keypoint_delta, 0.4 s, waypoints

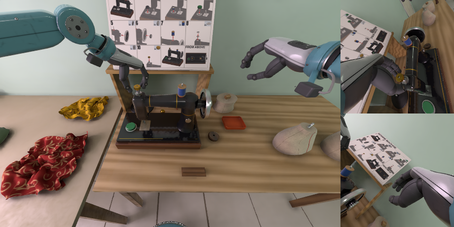R 236 172 349, -18 81 55, -25 -58 77, 22, tips 15 28 124, 23 65 126, 7 65 125. L -125 254 384, -2 100 0, -78 -2 -62, 34, tips 15 -23 124, 24 -72 125, 6 -72 125. Base. Head 0 46. Camera 540, 0 72 70, 100 0 0

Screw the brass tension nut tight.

R501500500i500500500m500500500 L497500499537500473467500523t500500500i500500500m500501500 B500499500
